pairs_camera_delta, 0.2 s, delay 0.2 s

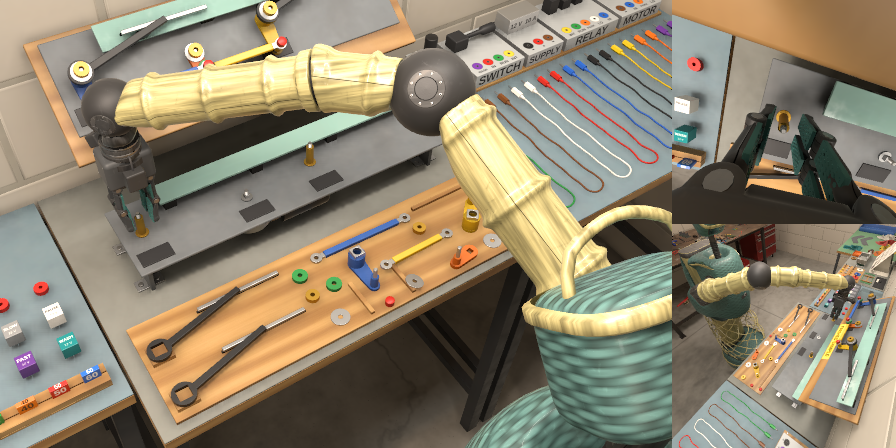R -343 -23 1325, -3 66 75, 84 -40 38, 32. Camera 1120, 3 -66 -75

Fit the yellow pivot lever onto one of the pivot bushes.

position x=+49 y=-26 z=-19 rotation rx=+0.2 ry=-3.8 rz=-4.2 grip=+18
